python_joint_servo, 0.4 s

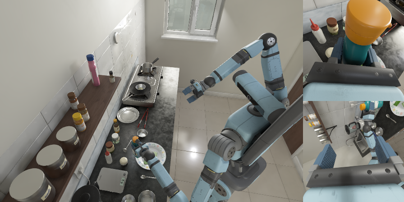R joints 149 0 -126 115 -47 -10 -81, 425 177 1520, 23 84 -48, -7 -48 -87, 94. L joints -18 34 19 116 34 -33 4, 515 543 1165, 94 4 -34, 4 -100 0, 43. Torso joints 569. Camera -172 904 2288, 60 -44 -67, -58 -81 1
right.servo_j([2.608, 0.008, -2.191, 2.004, -0.816, -0.175, -1.410])
right.gripper.move(0.094)
left.servo_j([-0.320, 0.590, 0.326, 2.018, 0.594, -0.578, 0.072])
left.gripper.move(0.043)
torso.move(0.569)

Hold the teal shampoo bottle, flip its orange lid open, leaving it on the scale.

right.servo_j([2.408, -0.174, -2.302, 1.982, -0.544, -0.664, -1.732])
left.servo_j([-0.304, 0.539, 0.229, 2.122, 0.532, -0.632, 0.069])
left.gripper.move(0.037)
